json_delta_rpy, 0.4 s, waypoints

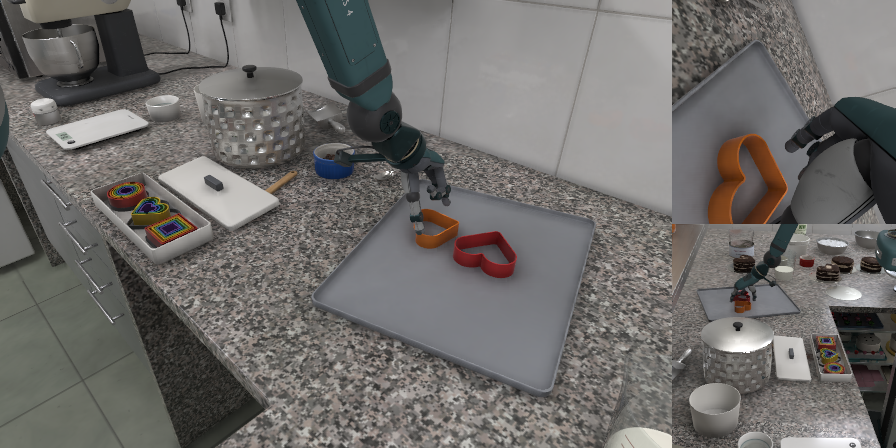R 690 -16 53, 12 -30 -95, 92 38 -1, 61, tips 15 -4 124, 15 98 125, 6 44 74. Base. Camera 190 -519 498, 43 71 -56, 84 -53 -3

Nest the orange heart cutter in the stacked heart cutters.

{"arm": {"position": {"x": -1.0, "y": 0.6, "z": -12.4}, "rotation": {"roll": 0.0, "pitch": 0.0, "yaw": -0.2}, "grip": 0.59, "thumb": {"thumb_x": 0.0, "thumb_y": 4.0, "thumb_z": 0.5}, "index": {"index_x": 0.0, "index_y": -4.0, "index_z": 0.5}, "middle": {"middle_x": 0.0, "middle_y": 0.0, "middle_z": -1.0}}}
